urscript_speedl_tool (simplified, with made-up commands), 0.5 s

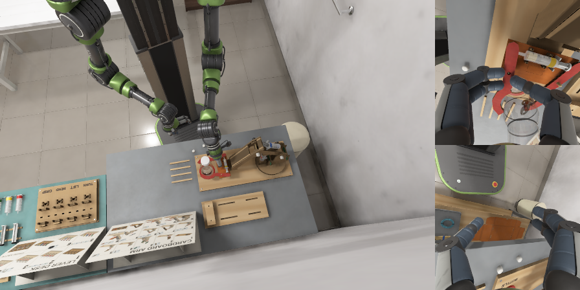R -217 1263 610, 38 87 32, 71 -49 50, 84, tips 0 -51 146, 12 50 147, -12 50 147. L -23 1208 408, 3 100 4, 37 3 -93, 8, tips 0 12 129, 12 -12 131, -12 -12 131. Base. Camera 2096, -1 93 37, 100 1 0

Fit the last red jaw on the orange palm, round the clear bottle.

right: speedl(in_tool([0.000, 0.000, 0.000, 0.00, 0.00, 0.00]), a=5)
right: rq_move(85)
right: set_thumb([0.000, 0.000, 0.000])
right: set_index([0.000, 0.000, 0.000])
right: set_middle([0.000, 0.000, 0.000])
left: speedl(in_tool([0.000, 0.001, 0.019, -0.01, 0.01, -0.07]), a=5)
left: rq_move(255)
left: set_thumb([0.000, 0.000, 0.000])
left: set_index([0.000, 0.000, 0.000])
left: set_middle([0.000, 0.000, 0.000])
set_base([0.000, 0.000, 0.000])
